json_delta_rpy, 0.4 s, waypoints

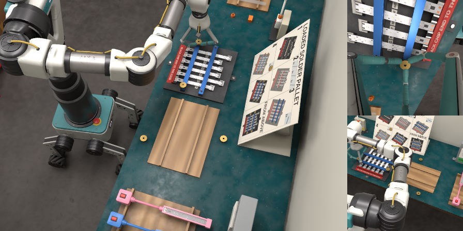R 584 176 10, 0 0 -100, -90 44 0, 18, tips 0 -15 166, 14 6 166, -14 10 167. Base. Camera 674 -793 1253, -10 45 -89, 99 15 -4

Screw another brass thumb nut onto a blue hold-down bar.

{"arm": {"position": {"x": -0.3, "y": 0.7, "z": 1.1}, "rotation": {"roll": 0.0, "pitch": 0.2, "yaw": -63.0}, "grip": 0.02, "thumb": {"thumb_x": 0.0, "thumb_y": 11.8, "thumb_z": -5.8}, "index": {"index_x": -15.0, "index_y": -5.8, "index_z": -8.6}, "middle": {"middle_x": 15.8, "middle_y": -11.1, "middle_z": -10.1}}, "base": {"forward": 0.1, "left": 0.1, "turn_left": 0.0}}
